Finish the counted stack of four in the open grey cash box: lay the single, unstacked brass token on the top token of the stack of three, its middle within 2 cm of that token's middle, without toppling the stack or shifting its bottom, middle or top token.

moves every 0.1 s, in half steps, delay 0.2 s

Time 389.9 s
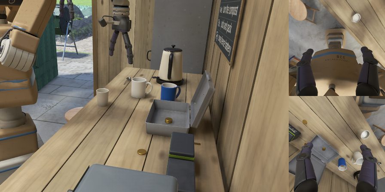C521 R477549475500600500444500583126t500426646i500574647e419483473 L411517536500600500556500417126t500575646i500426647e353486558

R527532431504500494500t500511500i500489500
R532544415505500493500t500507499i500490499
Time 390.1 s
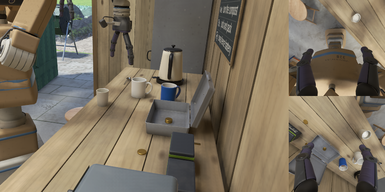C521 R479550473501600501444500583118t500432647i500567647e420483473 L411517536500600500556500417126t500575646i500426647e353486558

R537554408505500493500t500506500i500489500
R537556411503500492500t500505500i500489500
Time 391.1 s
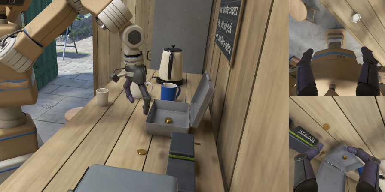C521 R497583431512599509443499582059t500456645i500532633e445497460 L411517536500600500556500417126t500575646i500426647e352486558

R514586464505500491500t500511492i500497499
R508572476503500492500t500512498i500487495
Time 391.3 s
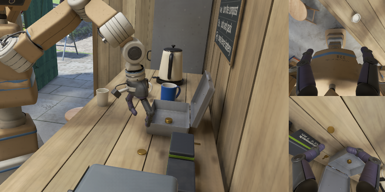C521 R500593426515598511444499583053t500461639i500531631e450502455 L411517536500600500556500417126t500575646i500426647e352486558

R501554488504500494500t500499500i500500499
R498538496502500495500t500498496i500502500
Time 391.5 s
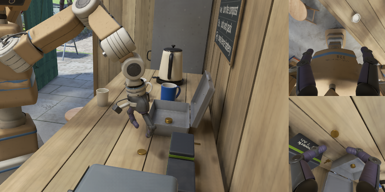C521 R501602422517598513444499583045t500468634i500530631e454508451 L411517536500600500556500417126t500575646i500426647e352486558

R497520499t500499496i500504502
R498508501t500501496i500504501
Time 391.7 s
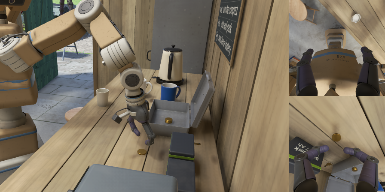C521 R502607421519597514443499582039t500469635i500525629e456512449 L411517536500600500556500417126t500575646i500426647e352486558

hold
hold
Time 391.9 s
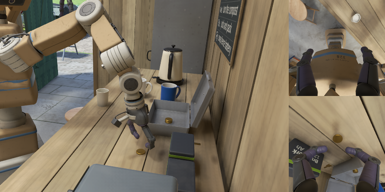C521 R502609421520597514443500582043t500469631i500529630e457513448 L411517536500600500556500417126t500575646i500426647e352486558

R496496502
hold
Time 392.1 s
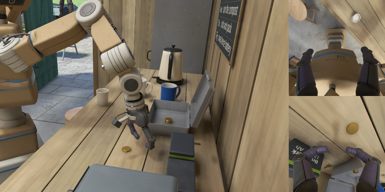C521 R502610421520597514443500582044t500469630i500530630e457514448 L411517536500600500556500417126t500575646i500426647e352486558

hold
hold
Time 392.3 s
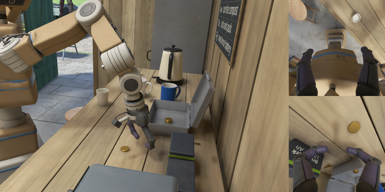C521 R502610421520597514443500582044t500469630i500531630e457514448 L411517536500600500556500417126t500575646i500426647e352486558

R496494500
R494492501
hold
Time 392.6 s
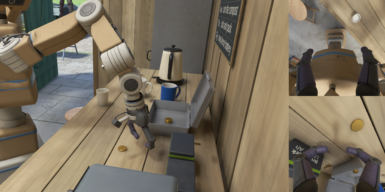C521 R502610421520597514443500582045t500469630i500531630e457514449 L411517536500600500556500417126t500575646i500426647e352486558

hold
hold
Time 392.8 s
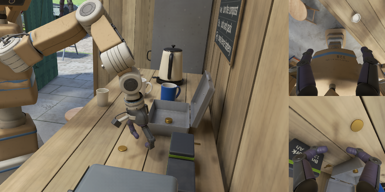C521 R502609421520597514443500582045t500469630i500531630e457513449 L411517536500600500556500417126t500575646i500426647e352486558

R474496506
R450496511
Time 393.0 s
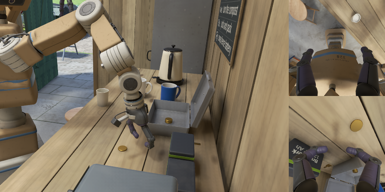C521 R501609421520597514443500582045t500469630i500531630e457513449 L411517536500600500556500417126t500575646i500426647e352486558

R435494516
R435494516
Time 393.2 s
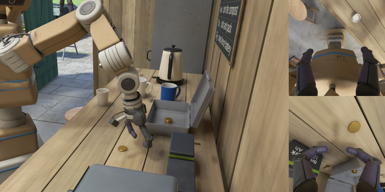C521 R499609422520597514443500582045t500469630i500531630e457513450 L411517536500600500556500417126t500575646i500426647e352486558

R443496515
R458496509501500502500
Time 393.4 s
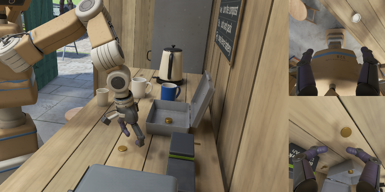C521 R492609423521597513444501583045t500469630i500531630e456511453 L411517536500600500556500417126t500575646i500426647e352486558

R476496505
R487496502
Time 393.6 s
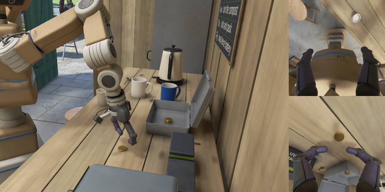C521 R487609425521597513444501583045t500469630i500531630e455510456 L411517536500600500556500417126t500575646i500426647e352486558

R494498501
hold
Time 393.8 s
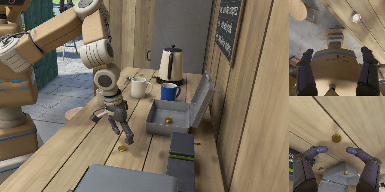C521 R485609425520597514444500583045t500469630i500531630e454509457 L411517536500600500556500417126t500575646i500426647e352486558

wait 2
R498508501e504504494
R497520499
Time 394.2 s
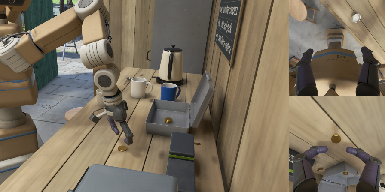C521 R485609425520597514444500583045t500469630i500531630e455509457 L411517536500600500556500417126t500575646i500426647e352486558

R497528499
R497530499
